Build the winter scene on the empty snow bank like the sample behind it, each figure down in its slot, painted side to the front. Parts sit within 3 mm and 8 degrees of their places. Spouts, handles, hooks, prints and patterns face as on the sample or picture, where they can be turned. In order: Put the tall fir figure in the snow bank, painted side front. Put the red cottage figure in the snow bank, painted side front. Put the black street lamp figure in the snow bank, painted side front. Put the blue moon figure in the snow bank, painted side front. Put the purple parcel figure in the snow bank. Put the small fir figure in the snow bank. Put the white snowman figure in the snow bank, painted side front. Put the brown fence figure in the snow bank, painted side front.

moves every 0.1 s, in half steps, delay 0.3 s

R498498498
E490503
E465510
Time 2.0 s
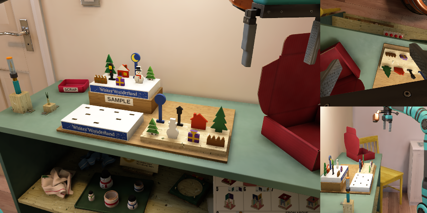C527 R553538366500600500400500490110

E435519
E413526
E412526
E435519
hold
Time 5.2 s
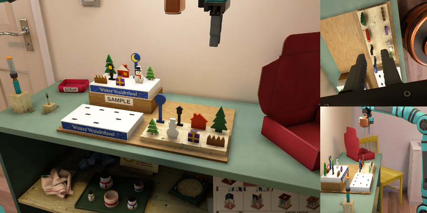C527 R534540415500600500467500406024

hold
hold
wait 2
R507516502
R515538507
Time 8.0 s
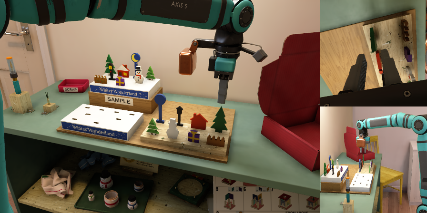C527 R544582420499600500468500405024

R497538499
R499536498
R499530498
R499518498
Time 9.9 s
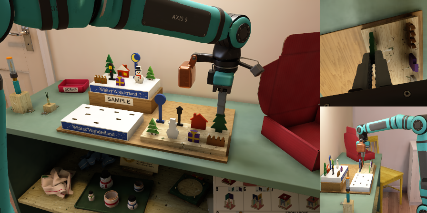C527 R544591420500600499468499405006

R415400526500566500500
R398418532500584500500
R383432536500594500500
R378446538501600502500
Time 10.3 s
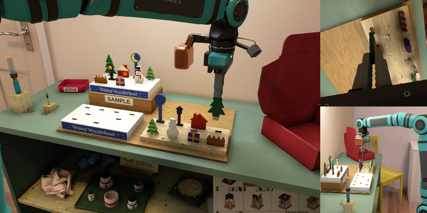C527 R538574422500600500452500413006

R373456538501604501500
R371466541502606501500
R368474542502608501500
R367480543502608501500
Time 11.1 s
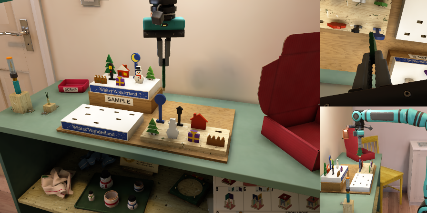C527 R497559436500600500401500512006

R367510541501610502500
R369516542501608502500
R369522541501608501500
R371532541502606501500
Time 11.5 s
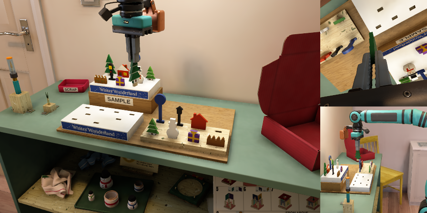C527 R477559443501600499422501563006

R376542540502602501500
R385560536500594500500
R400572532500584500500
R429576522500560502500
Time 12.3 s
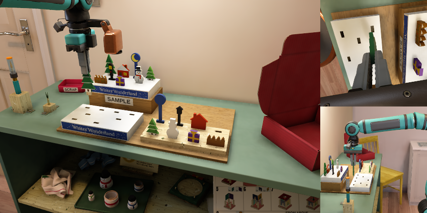C527 R436576456501600500527500596006

hold
R499500498
hold
hold
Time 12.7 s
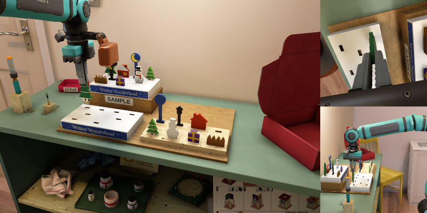C527 R435582457500600500532500595006

hold
hold
R502498499
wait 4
R500504494
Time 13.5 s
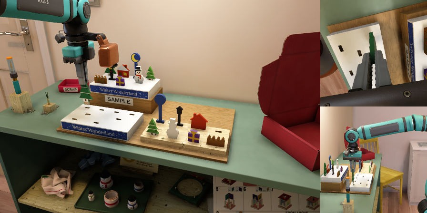C527 R435582457500600500532500595006

R499510492
R499514492
R501512496
R499510498
R499510498
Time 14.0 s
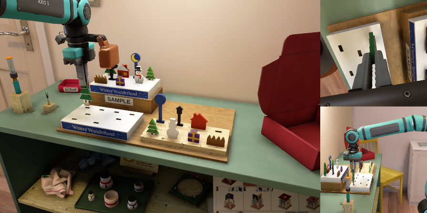C527 R435583456500600500532500595006

R499512498
R499514498
R499516498
R499516498
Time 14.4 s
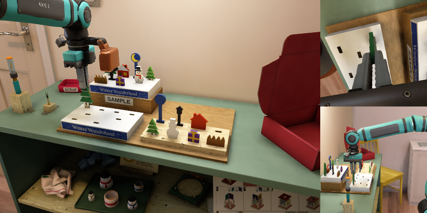C527 R435586456500600500532500595006

hold
hold
hold
R499504498500500500517
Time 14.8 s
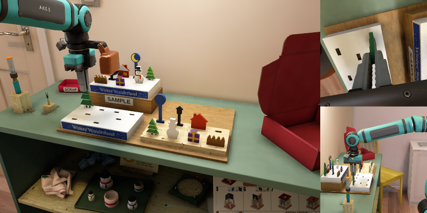C527 R435588456500600500532500595006

hold
hold
hold
R499486498
R499464498
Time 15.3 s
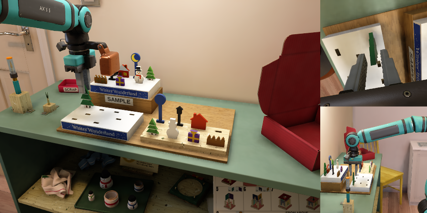C527 R435589456500600500532500595023

R507440496
R520426491
R549430482
R581442471
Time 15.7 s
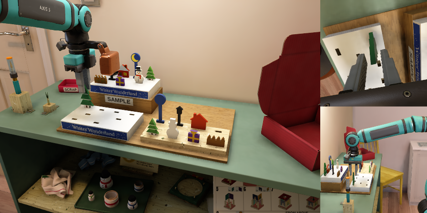C527 R435587456500600500532500595023

R607460462
R623476457
R628490455
R632500454
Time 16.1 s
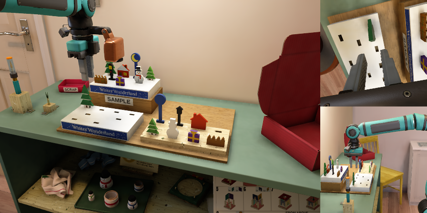C527 R444575453500600500532500595023

R632506454
R632512454
R630516454
R630518454
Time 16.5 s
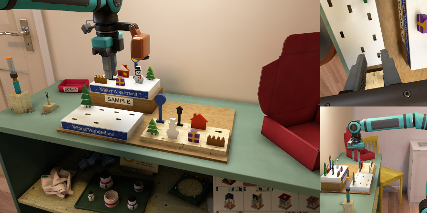C527 R463573447499600500532500595023

R630522454
R630526454
R628530455
R626534456
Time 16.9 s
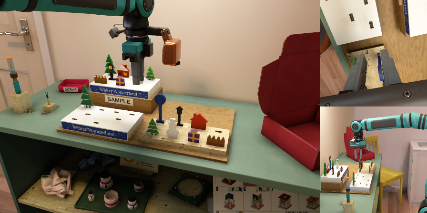C527 R485576439499600500532500595023

R625538456
R623544457
R607546462
R581548471
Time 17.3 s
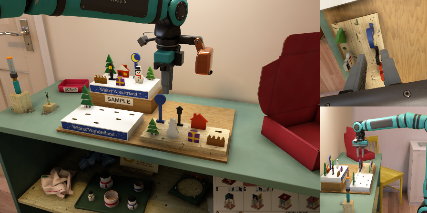C527 R507580432499600500532500595023

R549538482
R522522490
hold
R501500496
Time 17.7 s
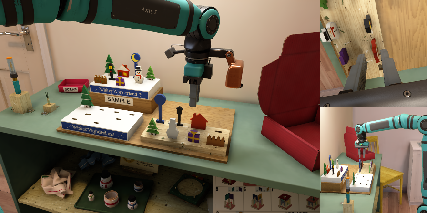C527 R526588426499600500532500595023

hold
hold
hold
R498508501
R498520501
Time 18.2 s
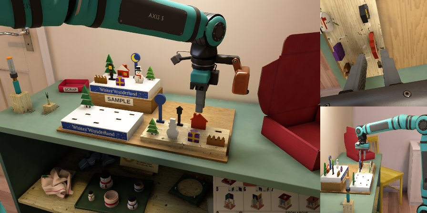C527 R529591425500600500532500595023

R498534501
R499540498
R499536498
R499530498
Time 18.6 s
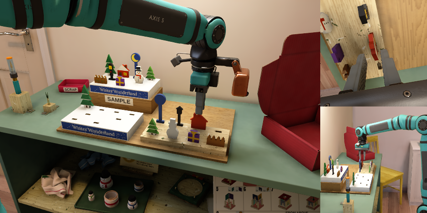C527 R529594425500600500532500595023

R499518498
R497510499
hold
hold
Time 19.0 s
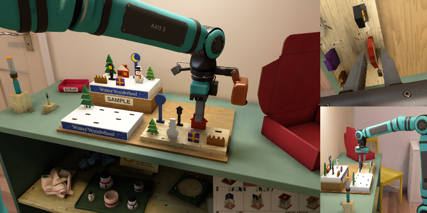C527 R529600425500600500532500595023

hold
R499498498502500499476
hold
hold
hold
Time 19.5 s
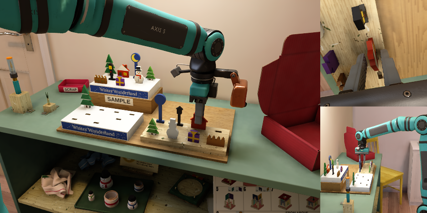C527 R529601425500600500532500595023

hold
hold
R499480496
R497458497
R494422500500496500500
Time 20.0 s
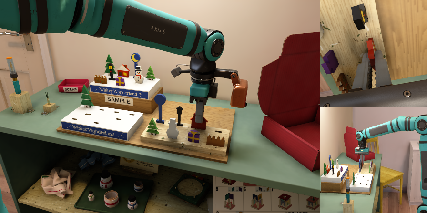C527 R529601425500600500532500595007

R486396503500488500500
R467384509500464500500
R444386515500438500500
R420404525500412500500
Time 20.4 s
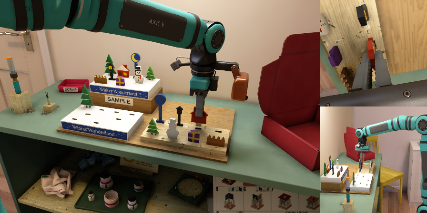C527 R529591425500600500530500595007

R404424531500394500500
R397446534500386500500
R394462533500382500500
R393476532500382500500
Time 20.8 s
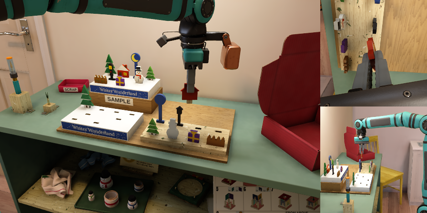C527 R517574429500600500486500599007

R392486533501382503500
R393494533500382503500
R393500533501382501500
R393508533501382502500
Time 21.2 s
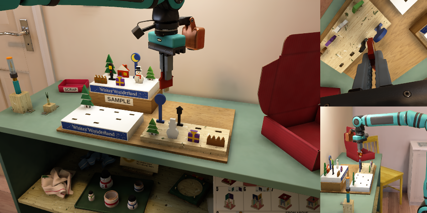C527 R502569434501600499431501573007

R393512534501382502500
R393518534500382502500
R393526535500380502500
R392534534502380502500
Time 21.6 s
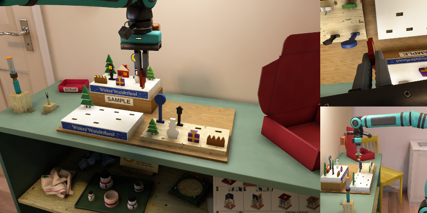C527 R484570440501600500401501511007

R392542533501380503500
R395556533502384501500
R402568531500394500500
R426574525500420500500
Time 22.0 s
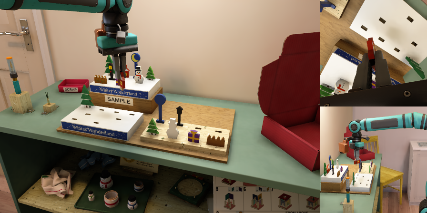C527 R466574446500600500417500444007

R452568513501450502500
R478554506501476502500
R492536501
R497520499
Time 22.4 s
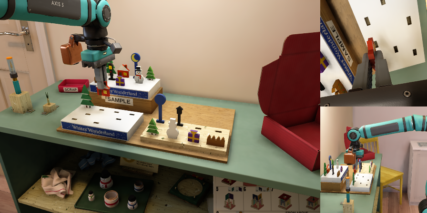C527 R451585452501600500462500408007

hold
hold
hold
R497504497
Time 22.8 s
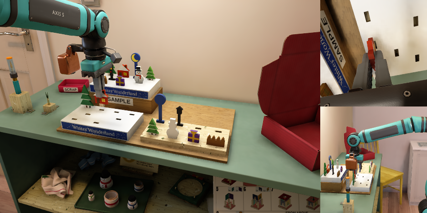C527 R449592452500600500468500405007

R495510497
R495514497
R497512497
R497512497
R499510498
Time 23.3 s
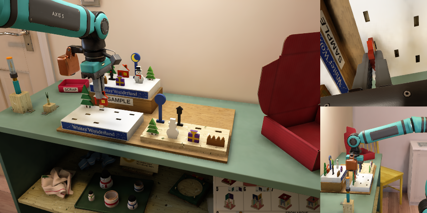C527 R449593452500600500468500405007

R499512498
R500514500
R499516498
R499516498
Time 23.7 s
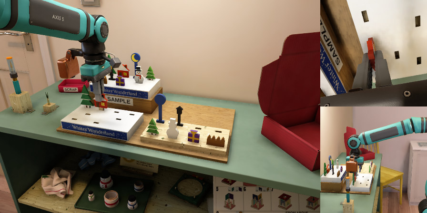C527 R448595452500600500468500405007

R499512498
hold
hold
R499506498500500500517
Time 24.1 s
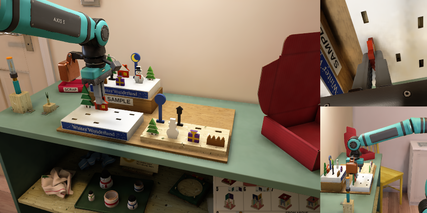C527 R448598452500600500468500405007

hold
hold
hold
R499494498
R499474498
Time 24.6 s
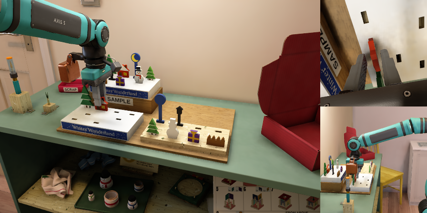C527 R449599452500600500468500405024

R501452497
R509422495
R522402490
R549402481
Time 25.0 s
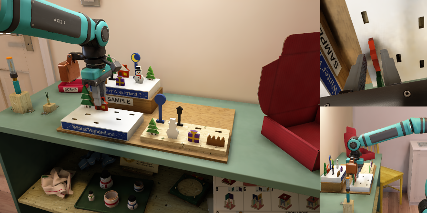C527 R449597452500600500468500405024

R575414472
R602438464
R616458461
R623476458
